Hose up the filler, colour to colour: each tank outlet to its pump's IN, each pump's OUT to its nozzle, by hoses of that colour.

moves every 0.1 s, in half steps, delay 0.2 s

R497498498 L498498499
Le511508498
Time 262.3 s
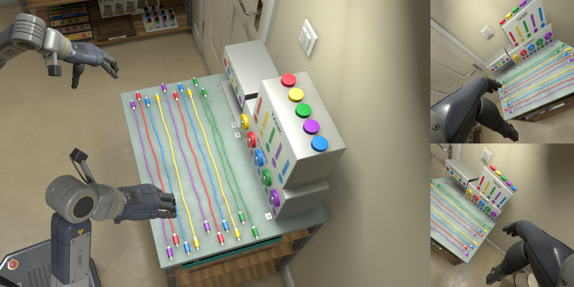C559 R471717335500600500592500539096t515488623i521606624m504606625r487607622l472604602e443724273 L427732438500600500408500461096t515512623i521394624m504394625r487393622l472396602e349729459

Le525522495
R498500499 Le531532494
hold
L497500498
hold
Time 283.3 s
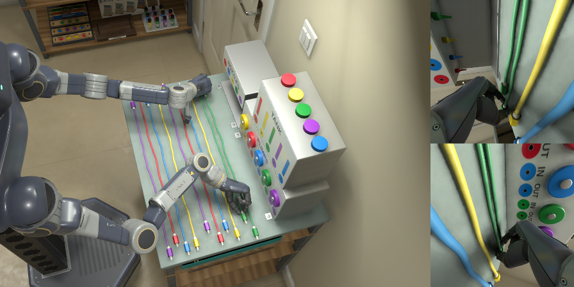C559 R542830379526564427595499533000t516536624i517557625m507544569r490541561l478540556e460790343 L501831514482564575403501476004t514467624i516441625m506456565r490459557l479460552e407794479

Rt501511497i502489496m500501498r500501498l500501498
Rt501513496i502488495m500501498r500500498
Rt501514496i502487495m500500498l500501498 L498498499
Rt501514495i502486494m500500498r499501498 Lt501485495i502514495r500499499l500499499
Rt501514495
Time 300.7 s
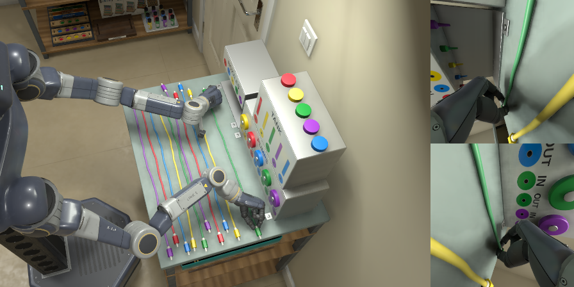C559 R553830366523564427596500529000t515538623i516556624m506545563r490542556l478542551e462788340 L510830499475564573406501467000t515463624i517444625m507454563r490457556l478458551e422788470

Rt500494501i499506501m500499509r500499505l501497507
Rt500494501i499506501r500500503l501498506
Rt500495500i499505500m500500505r500500502
Ri500501500l500500502
Rt501500500r500500502
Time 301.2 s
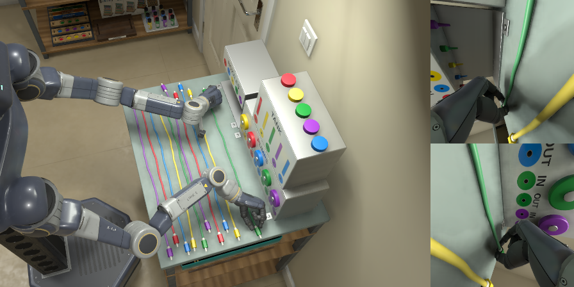C559 R553830366522564427596500529007t515531624i515563626m507543573r490541563l479539558e462788340 L510830499475564573406501467000t515463624i517444625m507454563r490457556l478458551e422788470

Rt500501500r500500502
hold
hold
hold
R497492501
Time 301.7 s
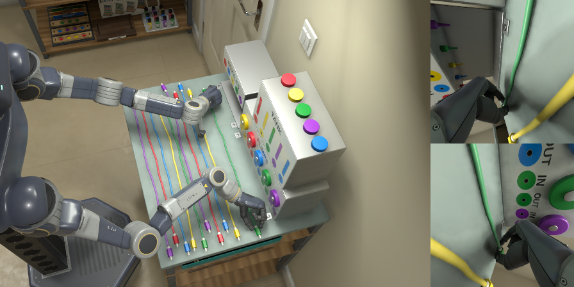C559 R553830366523564427596500529008t515531624i515563626m507544574r490541566l479539560e462788339 L510830499475564573406501467000t515463624i517444625m507454563r490457556l478458551e422788470

R495478503
R494466505
R496462507
R496472505
R497488503
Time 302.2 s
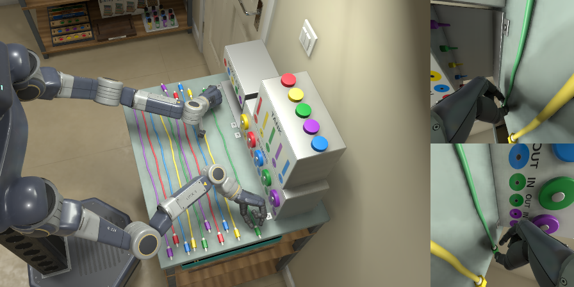C559 R553826366523564427596500529008t515531624i515563626m507544574r490541566l479539560e462788339 L510830499475564573406501467000t515463624i517444625m507454563r490457556l478458551e422788470

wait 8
R497498501
hold
hold
R498500499
R500508500500502500500
